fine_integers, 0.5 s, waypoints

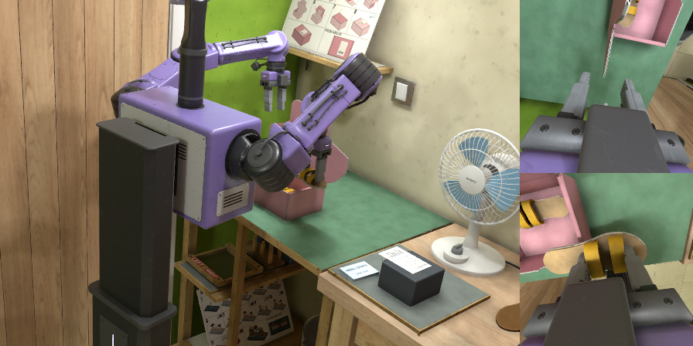R 480 -88 171, 7 -2 -100, -16 -99 1, 50. L 649 215 271, -5 -14 -99, -99 15 3, 47. Base. Camera -941 -1041 864, 72 58 -38, 66 -75 10
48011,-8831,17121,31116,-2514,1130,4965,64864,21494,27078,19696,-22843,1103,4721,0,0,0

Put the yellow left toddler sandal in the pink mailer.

50640,3874,12894,31224,-2502,1166,3963,64890,21474,27049,19688,-22837,1100,4721,-5,2,2
